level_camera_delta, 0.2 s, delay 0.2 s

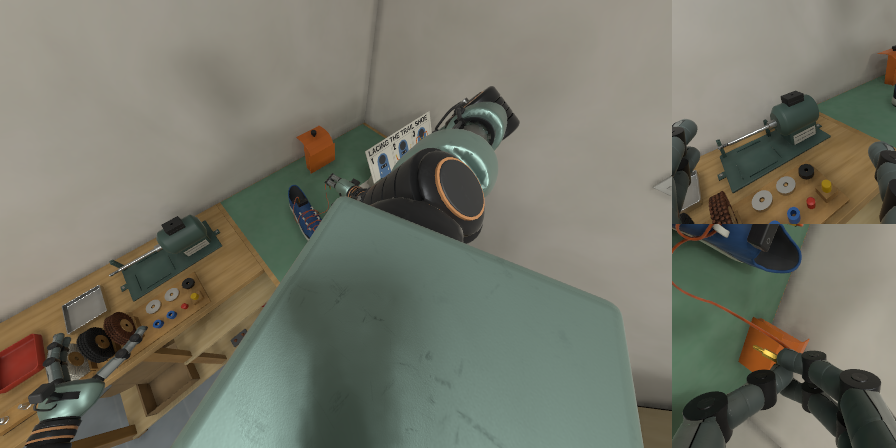R -15 624 586, -49 44 75, -60 -79 6, 0, tips 0 -2 143, 12 3 145, -12 2 145. L -538 574 59, -20 19 96, 97 20 16, 126, tips 0 75 145, 12 -74 147, -12 -74 147. Base. Head -62 57. Camera 1649, 0 84 54, 100 0 0

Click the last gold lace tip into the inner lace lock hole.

R489518479489491499500t500515491i500487493m500488494 L500500500500500500500 E501500
